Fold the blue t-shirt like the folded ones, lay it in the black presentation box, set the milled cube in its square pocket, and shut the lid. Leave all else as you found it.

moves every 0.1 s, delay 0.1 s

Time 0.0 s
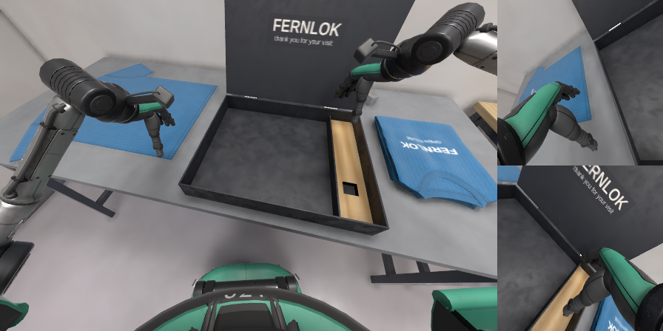C554 R563571352500600500495500600096t515488623i521606624m504606625r487607622l472604602e616531260 L438582332501600500505500400096t515512623i521394624m504394625r487393622l472396602e388576253

hold
B500502500
B501506499
B502513497
R498499500 B503520495
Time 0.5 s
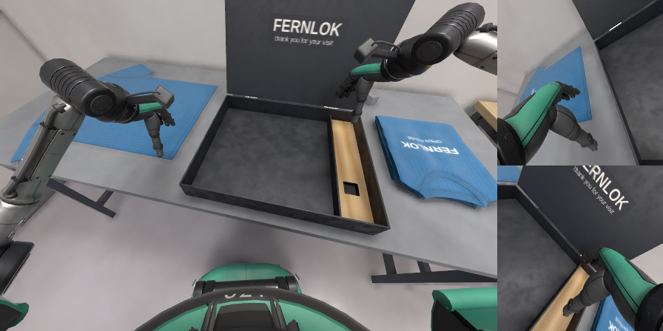C554 R563572352500600500495500600096t515488623i521606624m504606625r487607622l472604602e615531260 L437581332501600500505500400096t515512623i521394624m504394625r488393622l472396602e388576253

B504527493
B505533492
B505539491
B506544490
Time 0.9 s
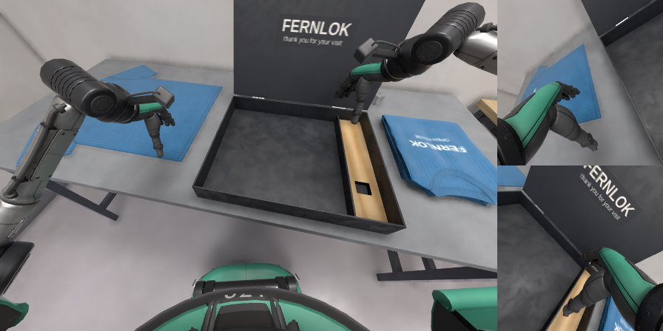C554 R563572352500600500495500600096t515488623i521606624m504606625r487607622l472604602e617531260 L437582332501600500505500400096t515512623i521394624m504394625r487393622l472396602e390576252

B507550488
B508555487
B509560486
B510564485
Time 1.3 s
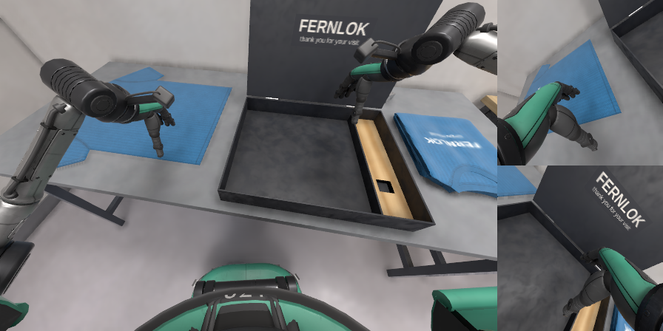C554 R563571352500600500495500600096t515488623i521606624m504606625r487607622l472604602e618531260 L437582332501600500505500400096t515512623i521394624m504394625r487393622l472396602e391576252

B510567484
B510570484
B511572483
B511574482
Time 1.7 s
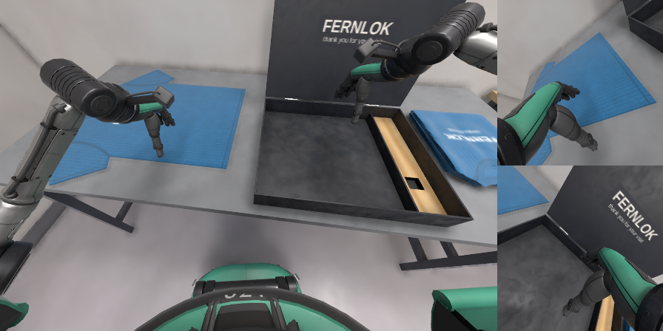C554 R563571352500600500495500600096t515488623i521606624m504606625r487607622l472604602e619531261 L437582332501600500505500400096t515512623i521394624m504394625r487393622l472396602e392576252

B511575482
B511576483
B512576483
B511575482
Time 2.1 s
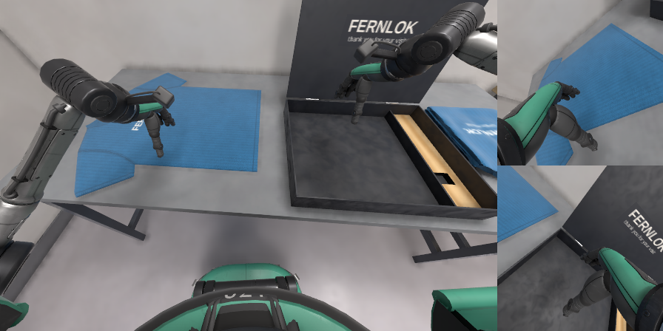C554 R563571352500600500495500600096t515488623i521606624m504606625r487607622l472604602e619531261 L438582332501600500505500400096t515512623i521394624m504394625r487393622l472396602e392576252

B511573482
B511571483
B510569484
B509566485
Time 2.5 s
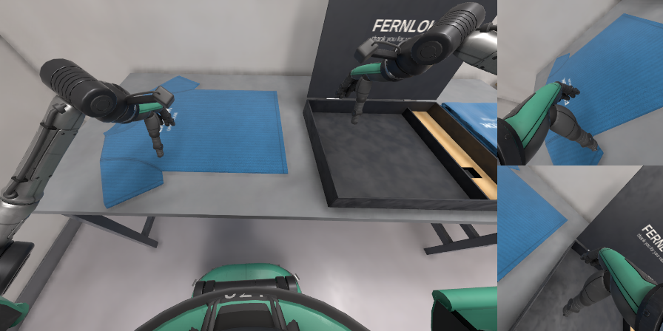C554 R563571352500600500495500600096t515488623i521606624m504606625r487607622l472604602e619531261 L438582333501600500505500400096t515512623i521394624m504394625r487393622l472396602e392576252

B509562486
B509557486
B508553487
L502499500 B507548489
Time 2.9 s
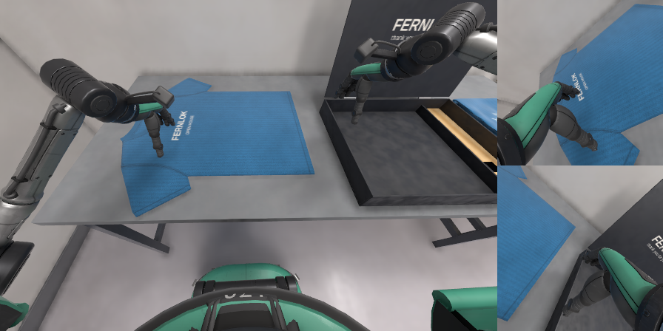C554 R563571352500600500495500600096t515488623i521606624m504606625r487607622l472604602e619531260 L438582332501600500505500400096t515512623i521394624m504394625r487393622l472396602e391576252

B506542490
B505536492
B504530493
B503524495
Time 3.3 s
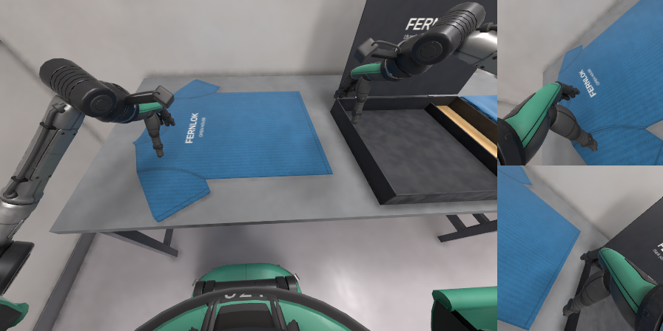C554 R563571352500600500495500600096t515488623i521606624m504606625r487607622l472604602e618531260 L438582332501600500505500400096t515512623i521394624m504394625r487393622l472396602e390576253

B503517496
B502510498
hold
hold
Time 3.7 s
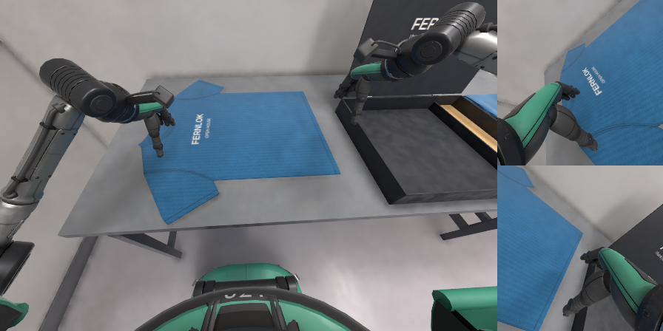C555 R563571352500600499495501600096t515488623i521606624m504606625r487607622l472604602e616531260 L438582332501600500505500400096t515512623i521394624m504394625r487393622l472396602e389576253

hold
hold
hold
R499504499t500504501i500497501m500496500r500496500l500497502 L493501501t500497501i500503501m500504500r500504500l500503502
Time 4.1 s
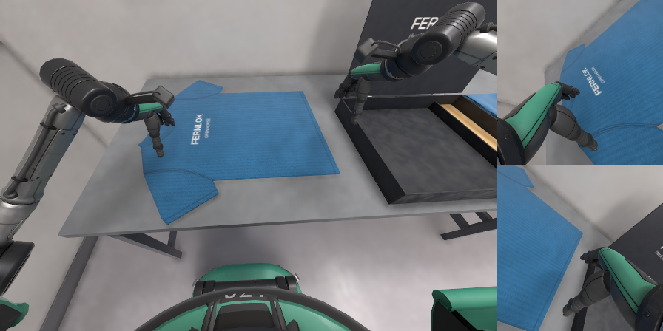C554 R563571352500600500495500600096t515488623i521606624m504606625r487607622l472604602e616531260 L438582332501600500505500400096t515512623i521394624m504394625r487393622l472396602e388576253

R499508498t500509501i500491501m500491500r500491500l500493504 L488501503t500491501i500509501m500509500r500510500l500507504
R499512497t500511501i500489501m500488500r500488500l500491504 L483502504t500488501i500511501m500512500r500512500l500509505
R499513498t500513500i500488500m500488500r500488500l501491504 L481503504t500488500i500512500m500512500r500512500l501509504
R498516498t500512500i500489500m500488500r500488500l501492503 L479506504t500489500i500511500m500512500r500512500l501510504
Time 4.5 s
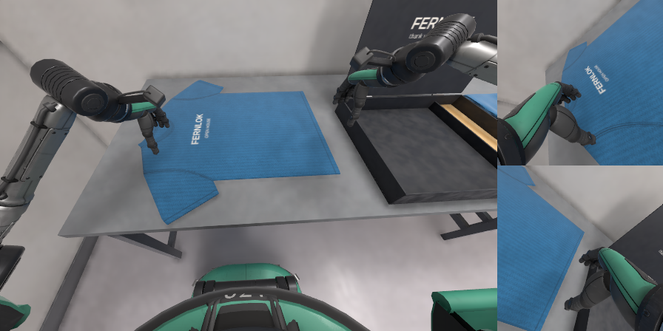C554 R562575352500600500495500600082t515498624i521595626m504596625r488596622l472596606e616531260 L432582334501600500505500400082t515502625i521405626m504404625r488404622l472403606e386575251

R498517497t500512500i500489500m500488500r500488500l500491502 L478507505t500488500i500511500m500512500r500512500l500509502
R498518497t500506500i500497500m500498500r500494500 L478509505500499500500t500493500i500503500m500502500r500506500l500506501
R498520497500499500500t501518499i500491500m500495500r500496500l500495500 L479509505t501481499i500508500m500504500r500504500l500504500
R498521497t500502500i500497500m500497500l500498500 L480512504t500498500i500503500m500503500
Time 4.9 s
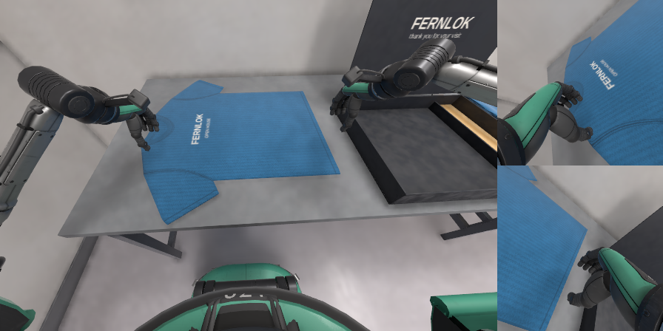C554 R562582351500600499495501600060t515510624i521585626m504586625r488584622l472586609e616533259 L423586336501600500505500400060t515490624i521415626m504414625r488416622l473414609e384574246

R499521497t500510499i500493499m500495499 L481513504500500501500t500490499i500507499m500506499
R499521498501500500500t499493500i500501500m500499500 L482514504500499501500t499507500i500499500m500502500
R499521499i500502500 L485515504
R499521499 L487516503
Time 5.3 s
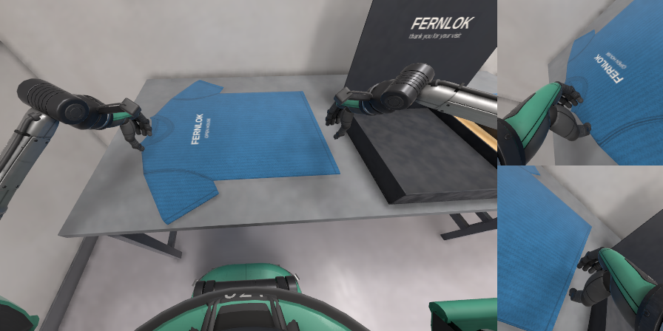C554 R561592349500600500494500600049t515516624i521580625m504582625r488583622l472584609e616535259 L416592338500600500506500400049t515484624i521420625m504419625r488417622l473415609e382574242

R499520499 L489516503
R499519499 L491517502
R499518499 L493517502
R500516499 L494518501
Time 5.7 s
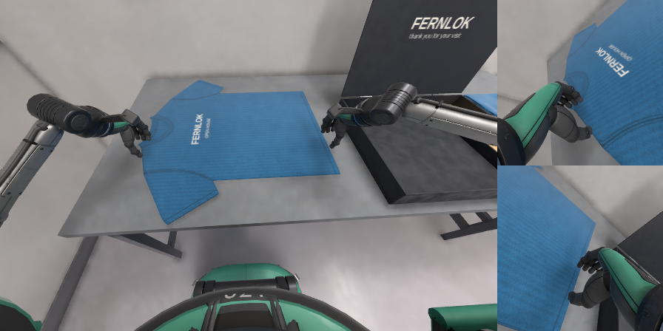C554 R561600349500600500494500600055t514512624i521582625m504582625r488583622l472584609e616537259 L411599339500600500506500400055t515488624i521418626m504418625r488418622l473415609e381575239

R500515499 L495518501
R500513499 L497516501
R499511499 L498513501
R500506500 L499508500
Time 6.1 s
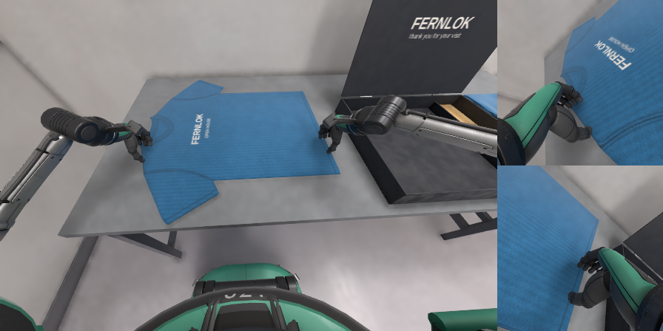C554 R561606349500600500494500600055t514512624i521582625m504582625r488583622l472584609e615539260 L409606339500600500506500400055t515488624i521418626m504418625r488418622l473415609e382576237

R500502500
hold
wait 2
R500501500 L501501500
R501503500 L501503500501500500500
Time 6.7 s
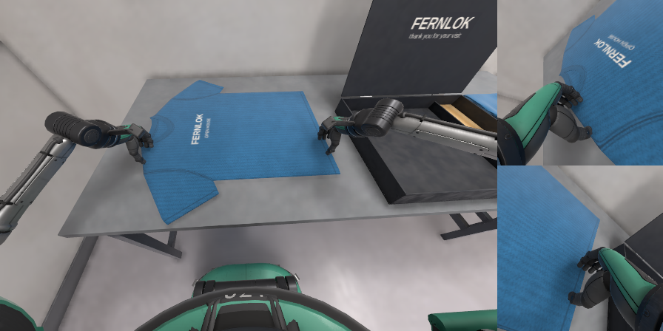C554 R560607349500600500494500600055t514512624i521582625m504582625r488583622l472584609e615539260 L409607339500600500506500400055t515488624i521418626m504418625r488418622l473415609e382576236

R501505500501500500500 L501505500
R501506499 L501505500501500500500
R500505499 L501505499501500500500
R500504500501500500500 L501504499
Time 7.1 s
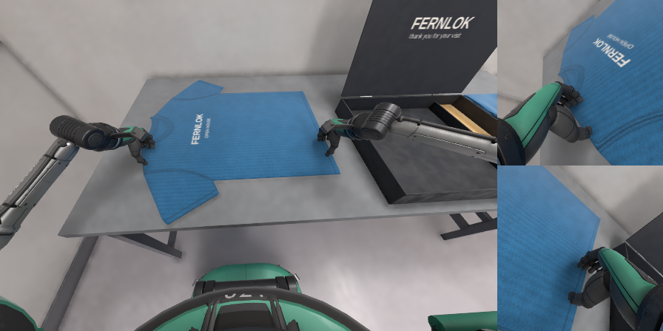C554 R561609349500600501494499600055t514512624i521582625m504582625r488583622l472584609e615540260 L410609339500600501506501400055t515488624i521418626m504418625r488418622l473415609e382577235

R500502500
hold
L500500500
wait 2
R500501500 L500501500
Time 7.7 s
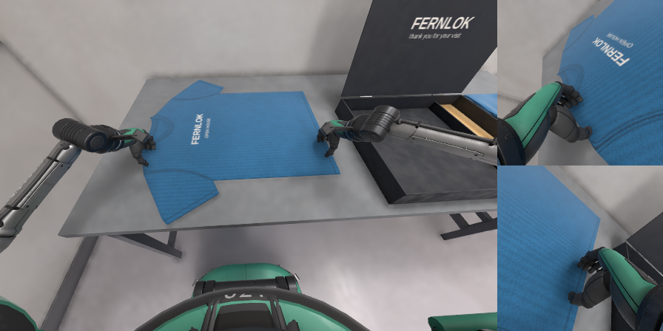C554 R561610349500600502494498600055t514512624i521582625m504582625r488583622l472584609e615540260 L410610339500600502506502400055t515488624i521418626m504418625r488418622l473415609e383577235

R500502500 L500502500
R500503500 L500503500
R500503500 L500503500
R500504500 L500504500
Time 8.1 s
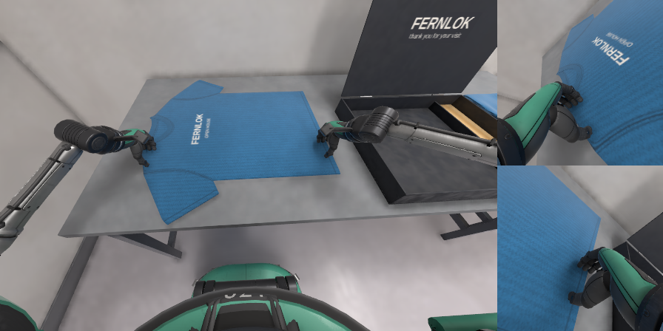C554 R561611349500600502494498600055t514512624i521582625m504582625r488583622l472584609e615540260 L410611339500600502506502400055t515488624i521418626m504418625r488418622l473415609e383578235

R500504500 L500504500
R500504500t501500500 L500504500
hold
hold
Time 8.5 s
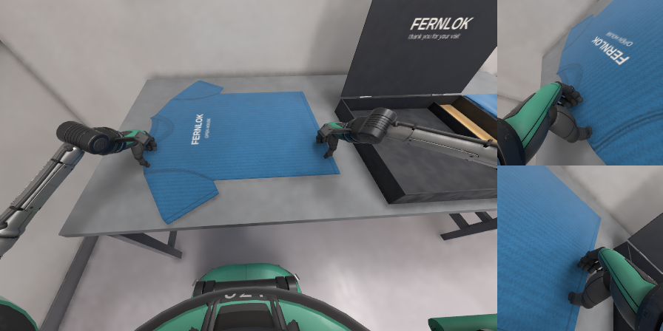C554 R561612349500600502494498600055t514512624i521582625m504582625r488583622l472584609e615541261 L410612340500600502506502400055t515488624i521418626m504418625r488418622l473415609e383578235

Rt501500501 Lm500499500
hold
Lt501499500
L500504500
Rt502500500
Rt501502500i500497500m500497500r500497500l500497500 Lt501497500i500503499m500502500r500503500l500502500
R500504500500500500500t501505500m500498500r500494500l500494500 Lt501493500i500503500m500501500r500506500l500506500
R500503500499500500500t502519497i500490499m500495499r500494500l500494500 Lt501481498i500509499m500505499l500506500
Rt503533492i500483497m500491498r500495500l500496500 Lt503468493i500516498m500509498r500504500l500505500
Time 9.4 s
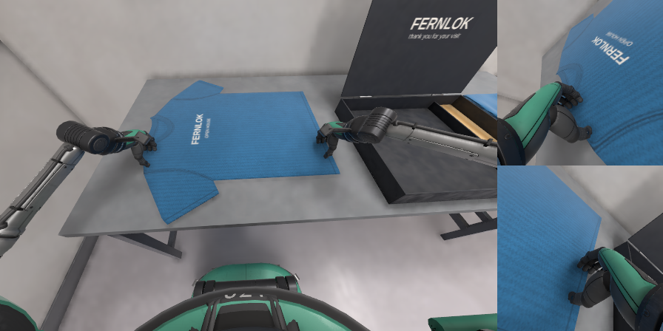C554 R561612349500600501494499600053t514512624i521580625m504581625r488580622l472581609e615541261 L410612340500600502506502400053t515487624i521420625m504419625r488420622l473418609e383578235

Rt504539487i499479495m500487497r500495500l500496500 Lt504462488i499521496m500512498r500504500l500504500
Rt503529490i499482496m500487498r500493500l500493500 Lt503471489i499520496m500512498r500507500l500506500
R501502500t501512497m500491499r500491500l500491500 Lt501488496m500509499r500509500l500508500
R501502500t499499503i500493500m500495501r500491500l500491500 Lt499501502i500508499m500506500r500509500l500509500
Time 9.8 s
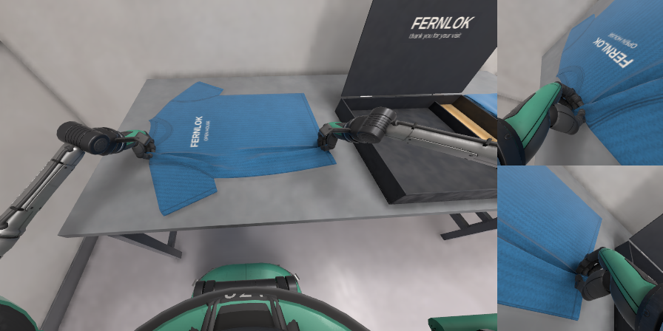C554 R561612349500600501494499600002t518548615i520563622m504568623r488573622l472575609e615541260 L410612339500600502506502400003t518452616i520436623m504432623r488426622l473425609e383578235

R500503500t499493504i500495500r500492500l500492500 L500503499t499507504i500504500m500503501r500507500l500508500
Rt498491504i501497500m500498501r500494500l500494500 L500504500t498509505r500506500l500506500
Rt499491504i501499500m500499501r500495500l501495500 Lt498509504i501501500m500501501r500504500l500504500
Rt499491503i500501501m500500501 Lt499508504i501500501r500503500l500503500
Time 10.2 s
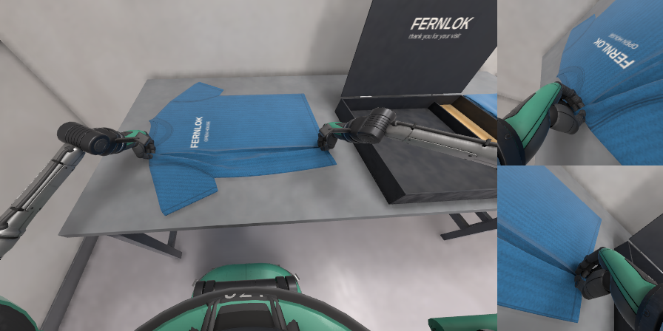C554 R561612349500600501494499600003t517544619i520560624m504563623r488562622l472564609e615541261 L410612340500600502506502400004t517457619i520438624m504436623r488436622l472435609e383578235

Rt499492503 Lt499506502m500499501
Rt499491503i500503501m500502501r500502500l500502500 L500504499t499506502i500498501m500498501r500499500l500499500
Rt499489503i500506501m500504501r500506500l500506500 Lt499509502i500495501m500496501r500495500l500495500
Rt499487503i501507501m500505501r500508500l500508500 Lt499511502i500494501m500495501r500493500l500492500
